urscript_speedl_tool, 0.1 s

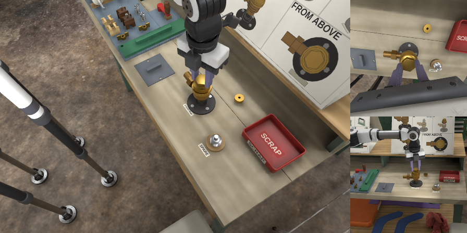R 32 508 408, 1 100 0, 77 -1 -64, 32. Camera 623, -6 86 51, 100 7 0

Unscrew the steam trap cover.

speedl(in_tool([0.000, 0.000, 0.000, 0.00, 0.01, -2.04]), a=5)
rq_move(213)
